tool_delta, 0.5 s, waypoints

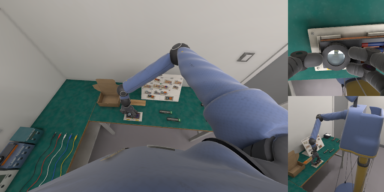R -149 891 396, -1 100 0, 98 1 -21, 40, tips 0 -33 158, 15 30 160, -15 29 161. Base. Head -5 55. Camera 934, 0 82 57, 100 0 0

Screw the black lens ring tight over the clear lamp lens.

R501499501499501583486t500503499i500496499m500496499 B500500500
